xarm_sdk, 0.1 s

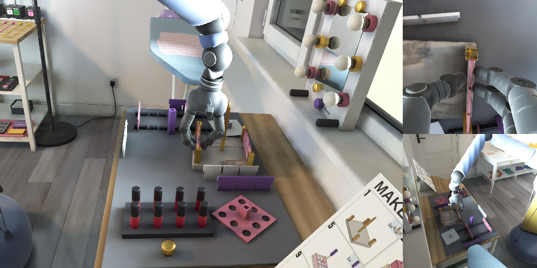R 466 -864 830, -3 7 -100, -60 80 7, 10, tips 0 -17 177, 15 15 178, -15 15 178. Base. Camera -219 -1343 1337, 71 49 -50, 61 -78 11
arm.set_servo_cartesian([465.5, -864.3, 830.1, 175.7, 0.9, -143.3])
arm.set_gripper_position(55)
arm.move_thumb(0.0, -17.3, 176.5)
arm.move_index(15.2, 15.0, 178.2)
arm.move_middle(-15.2, 15.3, 178.0)
base.move(0.0, 0.0, 0.0)

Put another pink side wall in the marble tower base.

arm.set_servo_cartesian([465.6, -864.3, 830.6, 175.8, 0.9, -143.3])
arm.set_gripper_position(81)
arm.move_thumb(0.0, -19.4, 176.5)
arm.move_index(15.2, 18.0, 178.3)
arm.move_middle(-15.2, 17.6, 178.1)
